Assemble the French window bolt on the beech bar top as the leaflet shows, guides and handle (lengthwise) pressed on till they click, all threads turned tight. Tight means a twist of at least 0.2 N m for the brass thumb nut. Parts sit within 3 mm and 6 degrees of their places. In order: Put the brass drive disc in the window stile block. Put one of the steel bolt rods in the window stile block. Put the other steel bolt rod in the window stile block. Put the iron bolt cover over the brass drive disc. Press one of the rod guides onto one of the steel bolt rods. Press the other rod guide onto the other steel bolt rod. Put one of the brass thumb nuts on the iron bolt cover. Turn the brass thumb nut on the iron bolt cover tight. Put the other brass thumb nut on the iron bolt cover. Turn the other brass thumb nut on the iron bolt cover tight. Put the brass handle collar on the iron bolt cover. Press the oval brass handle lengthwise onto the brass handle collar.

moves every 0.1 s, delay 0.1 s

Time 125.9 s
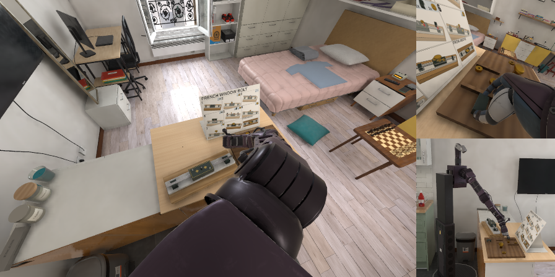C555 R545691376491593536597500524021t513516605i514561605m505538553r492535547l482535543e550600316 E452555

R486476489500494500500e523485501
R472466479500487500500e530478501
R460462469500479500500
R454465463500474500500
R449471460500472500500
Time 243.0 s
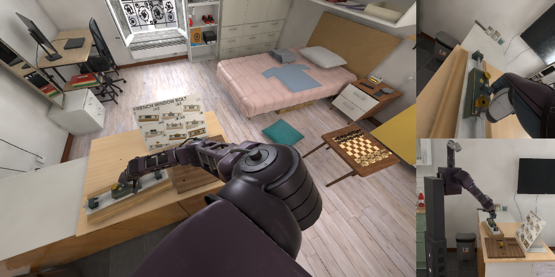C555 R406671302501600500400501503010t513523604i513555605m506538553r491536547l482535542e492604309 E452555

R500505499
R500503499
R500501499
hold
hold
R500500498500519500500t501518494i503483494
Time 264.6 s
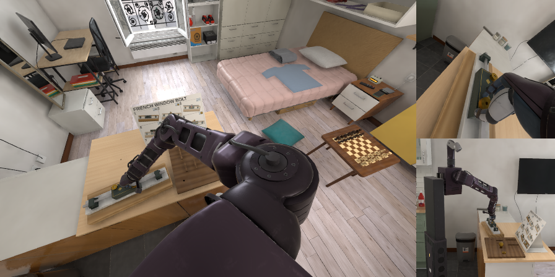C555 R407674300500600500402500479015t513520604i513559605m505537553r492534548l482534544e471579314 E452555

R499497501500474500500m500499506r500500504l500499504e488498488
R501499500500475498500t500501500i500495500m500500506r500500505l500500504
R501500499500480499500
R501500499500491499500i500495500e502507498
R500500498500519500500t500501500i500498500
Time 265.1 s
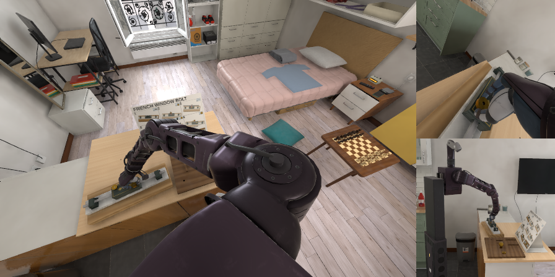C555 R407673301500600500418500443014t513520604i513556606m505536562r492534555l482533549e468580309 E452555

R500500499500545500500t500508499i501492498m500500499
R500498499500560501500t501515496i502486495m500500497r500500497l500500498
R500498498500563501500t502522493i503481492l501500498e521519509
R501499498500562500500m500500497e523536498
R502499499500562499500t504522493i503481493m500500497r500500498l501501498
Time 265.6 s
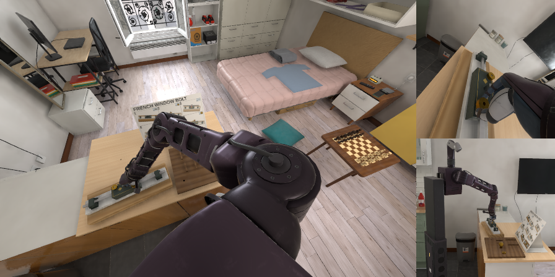C555 R406673301499600500402499518010t511522604i513553605m505536560r492534553l482533548e476584314 E452555

R502499499500563499500r500500498
R501498499501563499500t505519494m500500497r500500498l500500498
R500498498501563500500i504479492r500500498l500500498
R501499497501549500500t502513497i502486496m500500499l500500499
R502499497500509499500t499503499i500497499m500500501r500500501l500500501e502510490
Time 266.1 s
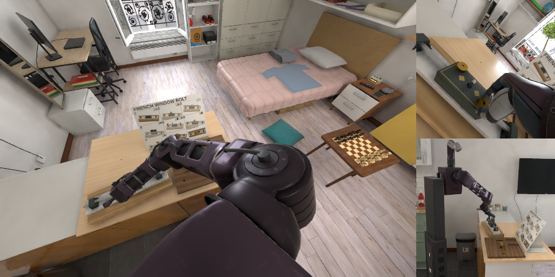C555 R406673302499600500465500594010t513523604i513554606m506537556r492534550l482534545e471596297 E452555

R501499497500468499500t500499500i499502500m500500502
R502499498500446500500t500496500i500502500
R502499499500441500500e523486541
R501500499500440500500
R500501498499441500500t499500500i500499499e506475528
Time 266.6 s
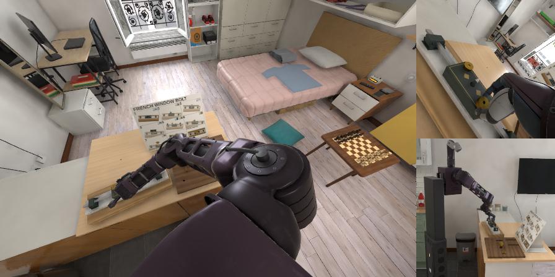C555 R406673301500600500419500559015t512520604i512558606m506537557r492534551l482533546e479593311 E452555

R500501497499443500500t500501500i500501499e491468519
R501500498499447500500m500500501r500500501l500500501
R500499499500457500500
R498497502500466501500m500500502r500500502l500500501
R498496501500473501500t500499500i500499500l500500501e480488487
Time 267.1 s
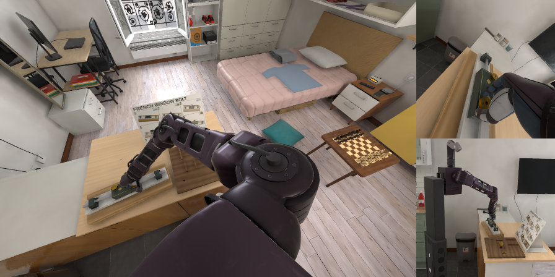C555 R407674300500600500403500478014t512521604i512559605m506536558r492534552l482533547e470578313 E452555

R499497500500474500500m500500502r500500502l500500501e491501489
R502499499500476499500i500496500m500500503r500500503l500499503
R501500499500479499500i500496500r500500502
R500500499500496499500i500496500e502505500
R499500498500525500500t501500500i501500500
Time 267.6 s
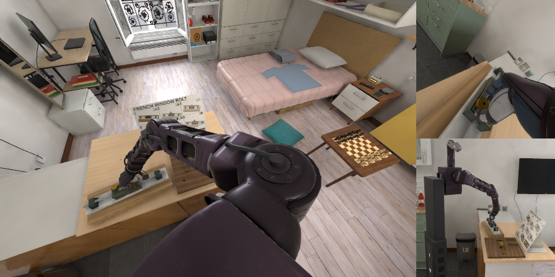C555 R407673301500600500419500442014t512520604i512556605m506536562r492534555l482532550e468580309 E452555

R500499499500549501500t501506499i501495499l501500499
R500498499500560501500t502514497i502488496m500500498r500500498l501500498e516502515
R500499498500562500500t502521494i502482493m500500497e522523506
R501499498500563499500t503520494r500500497l501500498e520536494
R502499499500563499500t504521494i503483494m500500497l501500498
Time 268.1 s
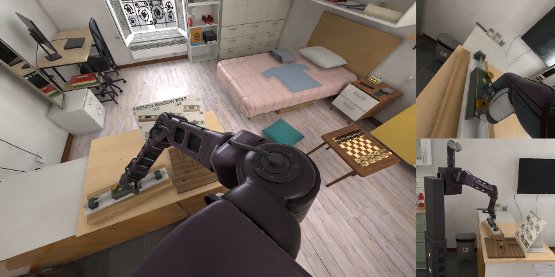C555 R406673301499600499402499521010t511522604i513553604m506536560r492534554l482532549e476585314 E452555

R501499499501563499500r500500498
R501499498501563500500t503519494i503481493m500500497r500500498l500500498
R500499498501562500500r500500498l500500498
R501500497500552500500
R502499497500530499500m500500497r500500498l500501498
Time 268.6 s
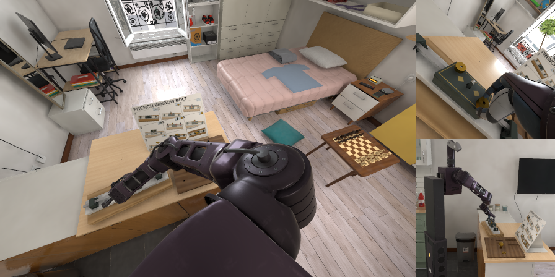C555 R406673302499600500470500595010t511523604i513554605m506536556r492534550l483532545e470596295 E452555

hold
hold
Rt503518494m500501499r499501499l500501499
R502500497500497500500t502514496i503484495r500501499
R502500497500480500500t500506499i501494499e514505519
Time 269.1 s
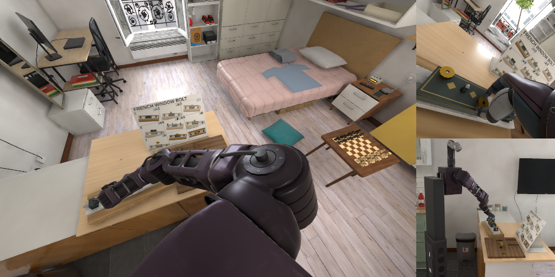C555 R407673301500600500486500599010t513523604i513554605m506537553r492534548l482534543e469596292 E452555

R502500497500459500500t499499500i500501500m500499501r500499501l500499501
R502500497500445500500t499497500i500502500r500499501
R501500498500440500500
R500500498500440499500
R500500498499441499500i500498499e509477531
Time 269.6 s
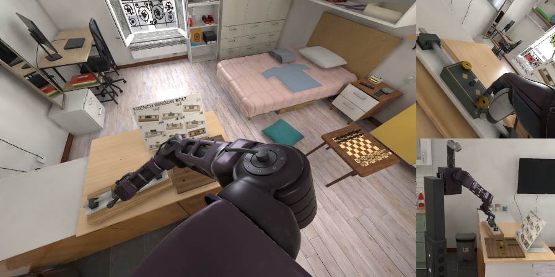C555 R406673301500600501423499564014t512521604i512559606m506536554r492534549l482533544e479594310 E452555

R501500497499441500500e495468523
R501501498499444500500
R501500499499452500500
R498497501500462501500
R497496502500470501500e478486486
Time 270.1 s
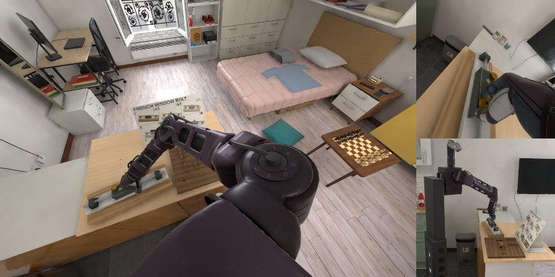C555 R407674300500600500402500480014t512521604i512558605m506536554r492534549l482533544e471578313 E452555

R499497500500471500500m500500501r500500501e490500489
R503500499500474499500t500501500i500497501m499500509r500500506l500500506
R502500499500479499500
R501500500500499500500i500496500e503503501
R499500499500528500500t501503500i501496499m500501501e509494513
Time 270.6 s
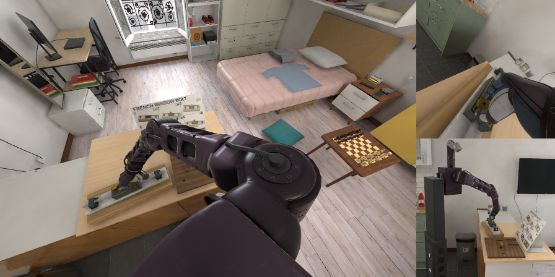C555 R407673301500600500419500442014t512520604i512556606m505536562r492533554l482533550e468580309 E452555

R500499499500551500500t501509498i502491497m500501499r500501499l500500499
R500498499500560500500t502517496i503485495m500500497r500500498l501500498
R500498498500562500500t503521494i503481493r500500497e523526506
R501499498501562500500m500500497l501500498
R502499499500563499500t504521493m500500497r500500498l500500498
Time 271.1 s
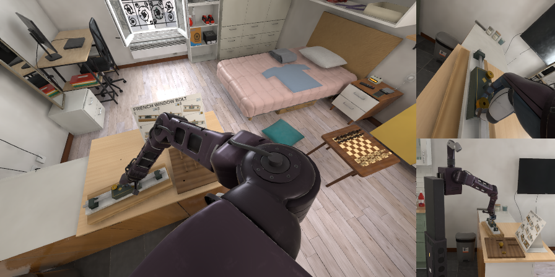C555 R406673301500600499403500524010t511522604i514553605m505536560r492534553l483533548e476586314 E452555

R501499499501563500500i502480492r500500498l500500498
R501499498501563500500t505519494m500500497r500500498l500500498
R501499498501562500500r499500498
R502499497500538499500t502510498i500490497m500500499r500500499e488514465
R502499497500495499500t499500500i501500500m500500502r500500501l500500501
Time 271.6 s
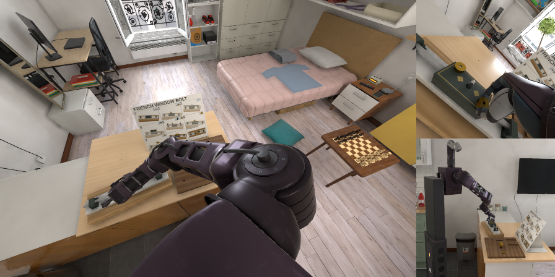C555 R407673302499600500470500596009t512523604i514554605m505537555r492534550l482533545e471596296 E452555

R502499498500459500500t499497500i501501500m500500502
R503499499500443500500i501501500
R502500498500441500500
R500500497500440500500
R499500497500441500500i500498499e503475525
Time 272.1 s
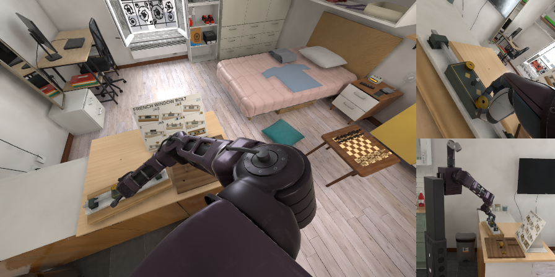C555 R407673301500600500416500554014t511521604i514559606m505537557r492534551l482533546e480593312 E452555

R500501498499444500500e486465515
R501500499499449500500i500498499
R499498501500459501500
R497496502500466502500e472478485
R498497500500469501500e483493486
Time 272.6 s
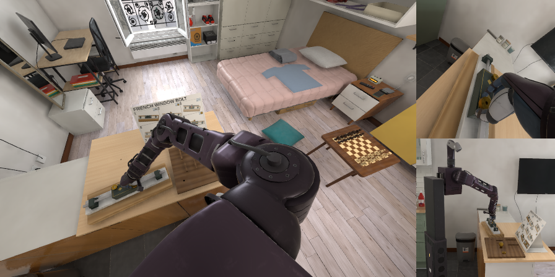C555 R407674301499600500403500474013t511521604i514557605m505537557r492534551l482533546e470578313 E452555

R501498499500471499500t501501500i498498500m500500505r500500505l500500504
R502500499500477498500t501501500
R501500499500491499500i499498500e501507496
R500500499500519500500t501502500i500499500
R500499499500545500500t501510498i501492498m500500499r500500499l500500499
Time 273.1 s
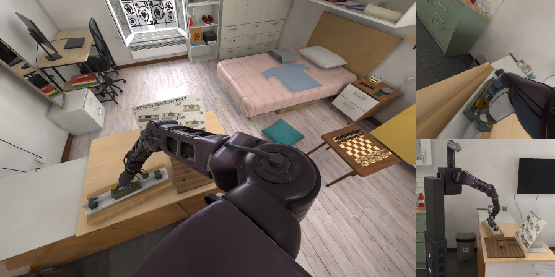C555 R407673301500600500417500444013t512520604i513556605m505536562r492533556l482533550e469579311 E452555

R500499499500559500500t502518495i502485495m500500497r500500497l500500498
R500499498500562500500t503521493i503482493l501500498e521520509
R500499498500563500500m500500497r500500497l501500498e523536498
R501498499500562499500t504521494i503482494m500500497l501500498
R501499499501563499500r500500498l500500498
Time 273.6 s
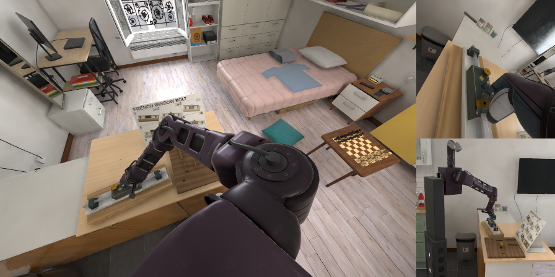C555 R406673301500600499407500538009t511523604i513554605m505537558r492533552l483533548e477588312 E452555

R501499498501563500500t504519494i503481493m500500497r500500498l500500498
R500498498501563500500r500500498l500500498
R501499498501556500500
R502499497501535499500m500501498r499501498l500500498
R502499497500515499500
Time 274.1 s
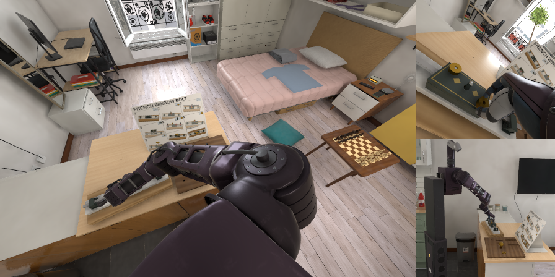C555 R407673302499600500480500598009t512524604i513555605m505537555r492533549l482533545e469596293 E452555

hold
hold
R502499497500477500500t502517495i503482494m500500499r500501499l500501500e516505521
R502499497500455500500t500508498i501492498
R502499497500443500500t499499500i500501500m500500501r500499500l500499500
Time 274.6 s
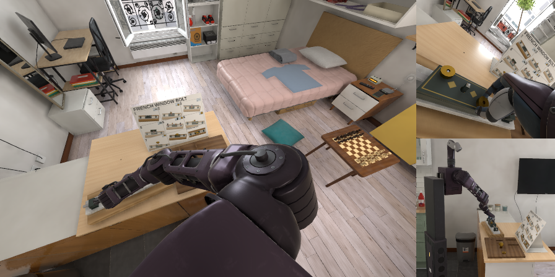C555 R407673302500600500469500595009t514524604i512555605m505538553r491535548l482534544e474597299 E452555

R501499498500440500500t499497500i500502500m500500501r500499501l500499500
R501500498500439500500t499497500e518482538
R501500497499440500500
R501500497499442499500e494468522
R501500498499445500500
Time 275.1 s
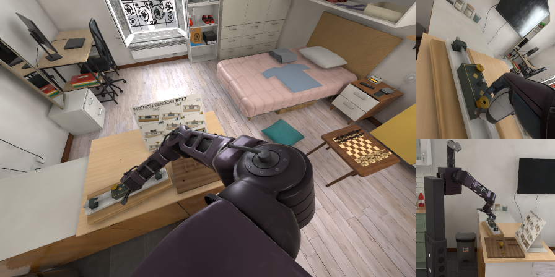C555 R407673301500600500404500527014t513521604i512559605m505538554r492534549l482533544e480588315 E452555

R500499500500454501500
R499497501500464501500
R498496500500470501500t500499500e476484485
R499497500500472500500m500499504r500500503l501499502e488499487
R502500499500474498500t499502500i500495500m500499509r500500507l501500506
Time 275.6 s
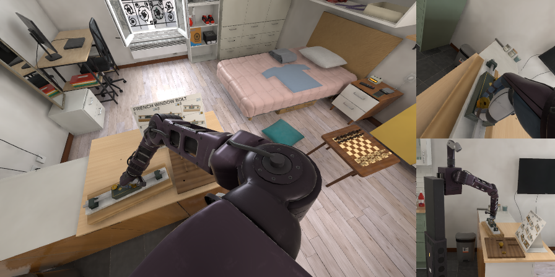C555 R407673301498600500408499460016t514519605i512558605m505537554r492534549l482533544e469578312 E452555

R502500499500479499500t499501500
R501500499500499499500i501494500e503503502
R500500499500528500500t500505499i501495499
R500499499500551501500t501513497i502488496m500500498r500500498l500500499
R500498499500561501500t502520494i503482493m500500497l500500498
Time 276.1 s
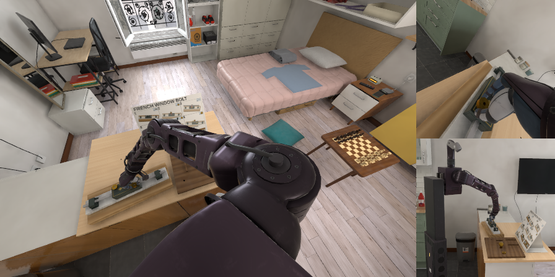C555 R407673301500600500407500463012t512520604i513554606m505536562r492534555l482533549e471578314 E452555

R500499498500562500500t503521493i503481492r500500497e523526505
R501499499500563499500t503521494i503479492m500500497l501500498
R502499499500562499500t505521493i503480492r500500498
R502499499501563499500m500500497r500500498l501500498
R502499499501563500500r500500498l500500498
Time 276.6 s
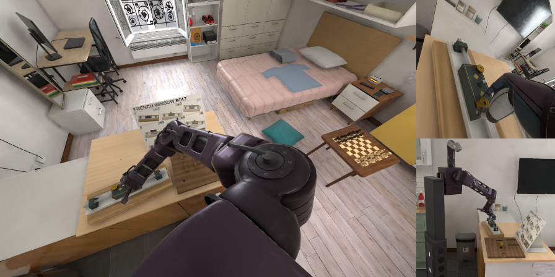C555 R407673301500600499421500561009t513523604i513554605m506537558r492534552l483533547e476591308 E452555

R501499498501563500500
R502499497t500510498i501489497e488515464
R503499497500495499500t499500500i499500500m500500501r500500501l500500501e509509502
R502499498500458499500t500497500i500501500
R503500499500443500500t500496500i501501500
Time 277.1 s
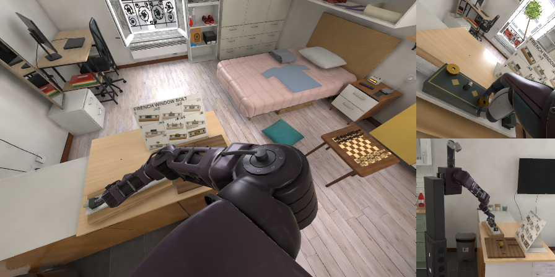C555 R407673302500600500460500592011t513524604i512557606m506537557r492534551l482533545e476597302 E452555

R502500498500441500500
R500500497500441500500e514480533
R500500497500442500500i500499499
R500501497499443500500e486465516
R501500498499449500500
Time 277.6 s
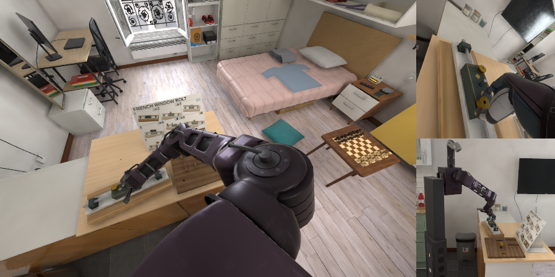C555 R407673301500600501402500519015t513520604i513559606m506537557r492534551l482533546e479587316 E452555

R500498501500458501500
R498497502500467501500i500501500m500500502r500500502l500500501e472477485
R498497500500470500500m500500503
R501498499500472499500t499504500i499496500m500500505r500500504l500500504
R502499499500477499500t499500500
